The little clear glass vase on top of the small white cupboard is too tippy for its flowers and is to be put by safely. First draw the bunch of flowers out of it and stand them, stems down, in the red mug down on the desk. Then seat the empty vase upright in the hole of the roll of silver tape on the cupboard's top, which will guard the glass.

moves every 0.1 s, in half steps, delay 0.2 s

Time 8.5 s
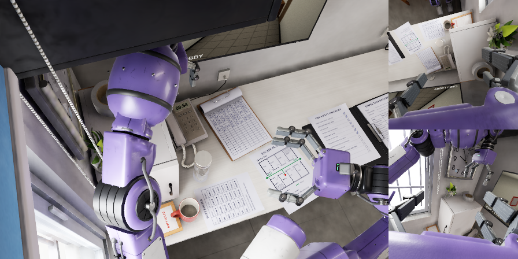C564 R549683319403507522522502598128e662744301 L488685368500600500404500470128e474651290

hold
L508508502501502498500
L522518505502506496500e487506503
L545528505505510496500e479506501
L569536506509516491500e474506498
L588528500514520487500
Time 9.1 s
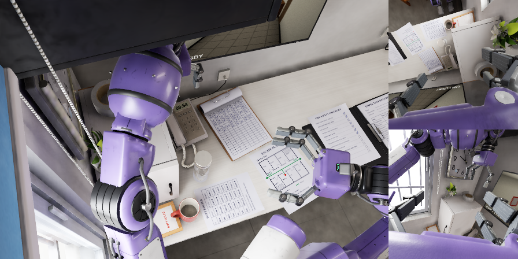C564 R549683319403507522522502598128e662744301 L492688369502600501404502473128e473652290

L597516495517522484500e477498488
L599496490522522484500e472504493
L594486487523522482500e471506494
L590472486523522482500e476506494
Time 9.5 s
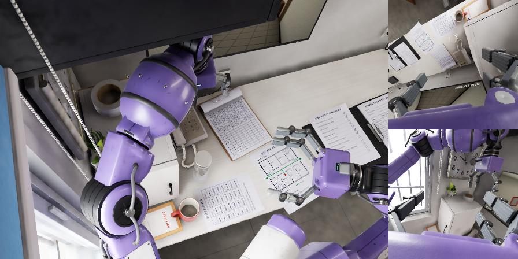C564 R549683319403507522522502598128e662744301 L512693369512599511401513490128e469652288

L585460483525520481500e479500492
L582452481525518481500e484496487
L577444476525518481500e487498491
R491502500499498497500 L573436476525518481500e486500493
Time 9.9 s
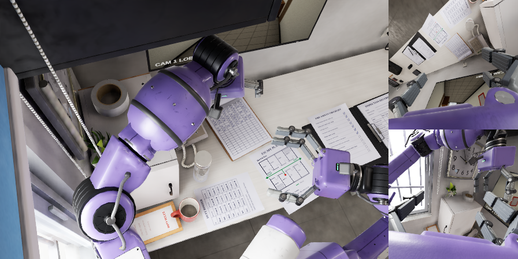C564 R549683319403507522522502598128e662744301 L531686365527593526404525509128e464653287

R474508502498494495493 L567432478525518481500
R452514507497488489500 L564424476526516480500
R431522507493482483486 L557424475523516481500e494498495
R427522512491484482500 L548424477523514482500e495504502
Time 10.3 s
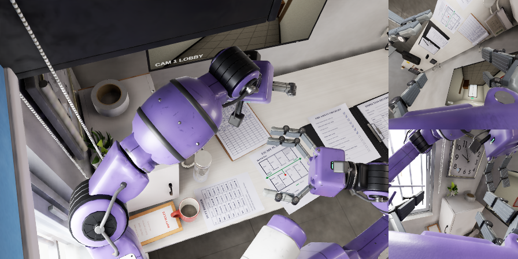C564 R545684319402510518519502598128e662741302 L548671360543582539410534528128e462652285

R437520517490488484500 L538436483519510485500e498502499
R444518518491492487500e494386495 L532444485515510488500e501496494
R452516518490494488493e493384483 L529450488513508488500
R466510519491498491500e487420495 L522458489512506490500
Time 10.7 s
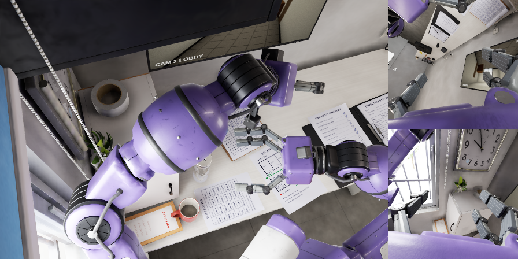C564 R530689322403524505507507599114e661720306 L558656356556569546418539542128e461651284

R475506519495500493500e480470521 L513468493508504493500
R475506519495500493500 L512470495508504493500
R473508518492500494500 L513474497507504495500
R474506516495500493500e466516553 L513470496507504495500
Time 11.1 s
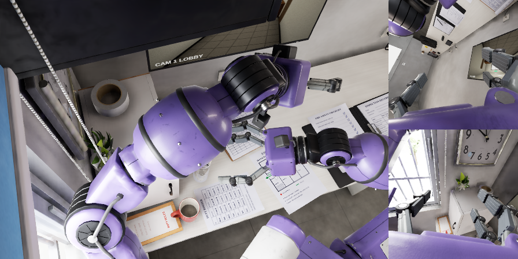C564 R522691326405531502506512599107e658703306 L562646353562562549422540548128e462650283

R465508520492502489493e450518567 L518458491509506491500
R442514534485504486500e424510583 L523438489515508488500e510504512
R422520543481504479487 L522430493515508488500e513506514
R414518546481508477500 L514444498513506488500e511500505
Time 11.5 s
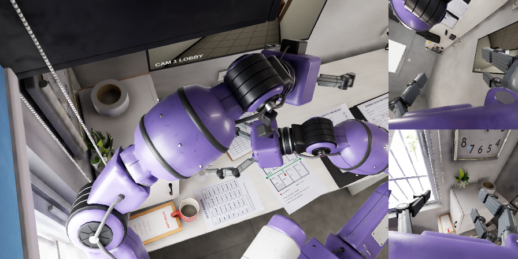C564 R515693330408538500508519598107e649707320 L566638351567554550426540554128e463649282

R412518540482512477496 L510464498509502491500
R412518531485514477500 L506484496
R411514524487516478500
R410516519488518476500
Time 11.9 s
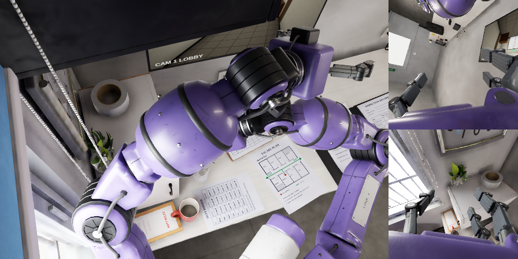C564 R495698340416554498518531593092e625704337 L569627351572546552431541560128e466649284

R407518515490520475500 L496502503
R405518510494522477500
R409516503497522479500
R417514496499524479500
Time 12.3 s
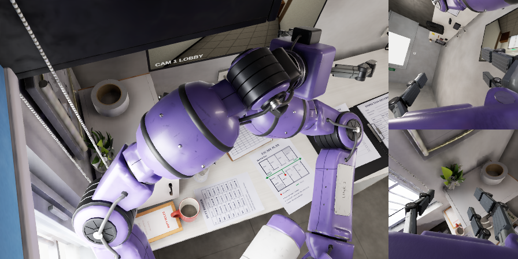C564 R475702344428570503536534587092e599695345 L569627351572545552431541560128e466649284

R430510491501522485500
R448508492503516490500
R471506496501510494500
R489502499
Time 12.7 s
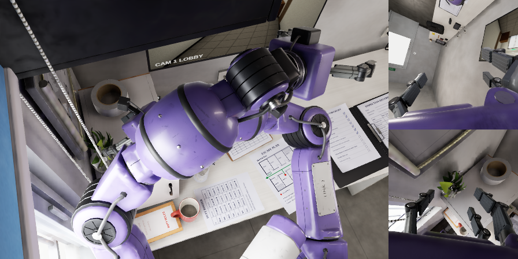C564 R457705343441579513554528579092e574686343 L569627350572545552431541560128e466649284

hold
hold
R500498500
R496504500
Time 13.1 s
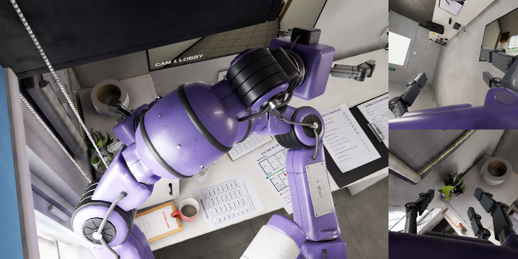C564 R455705342443580515557526578092e569684341 L569627351572545552431541560128e466649284

R487518503 L500500500
R478532507
R468544510
R465548511502500501500
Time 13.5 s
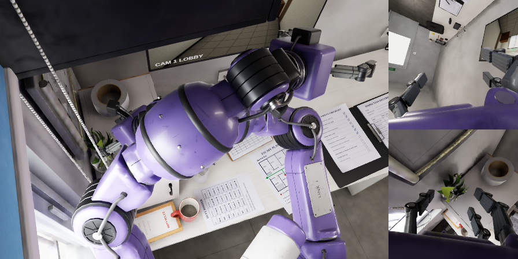C564 R453708343442580515557526578092e568685342 L569627351572545552431541560128e466649284

R471544512
R479534510
R483528507e488510501
R487522507e491506500
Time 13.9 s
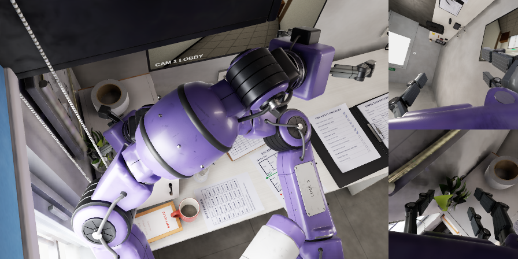C564 R446718345442580515557526578092e563690343 L569627351572545552431541560128e466649284

R494510504e496502500
hold
hold
R502500501500500500468
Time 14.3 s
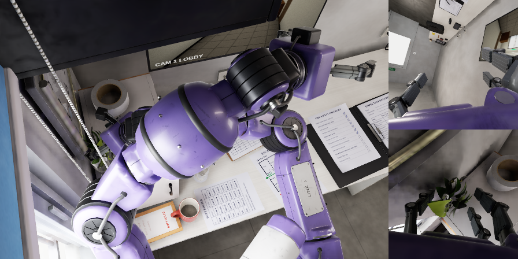C564 R444721346442580515557526578092e561691343 L569627351572545552431541560128e466649284

hold
hold
hold
hold
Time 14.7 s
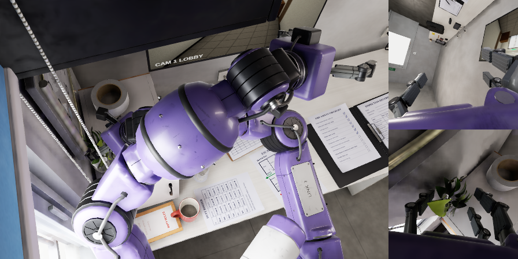C564 R444721346442580515557526578092e561692343 L569627351572545552431541560128e466649284

hold
hold
hold
R502496501499500502500
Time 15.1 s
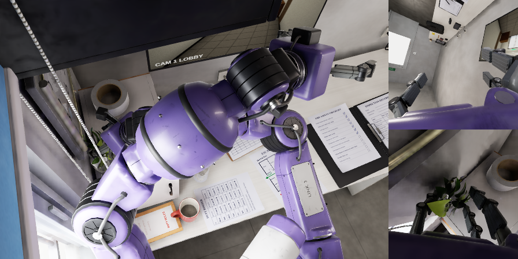C564 R444721346442580515557526578068e561692343 L569627351572545552431541560128e466649284

R505484503497500505490
R513468505496500512500
R521452508495500518500
R524442510494500521500
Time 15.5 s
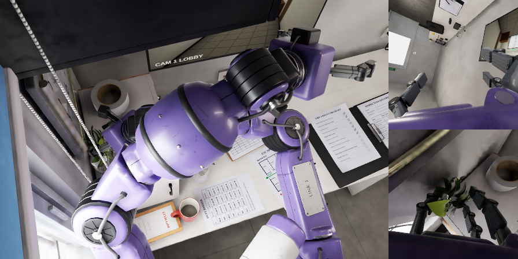C564 R445719347440578514556529578068e563692343 L569627351572545552431541560128e466649284

R524438510494500521500
R523446507495500515500
R518460505
R510474503499500502500
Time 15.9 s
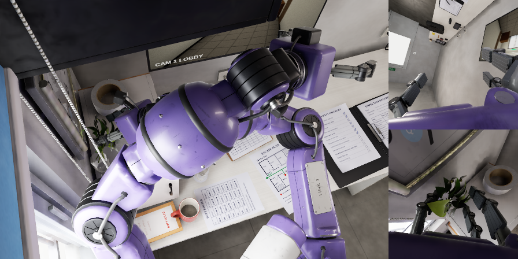C564 R450706349428569512551540576067e572692345 L569627351572545552431541560128e466649284

R504488502
hold
hold
R515500492501502498500
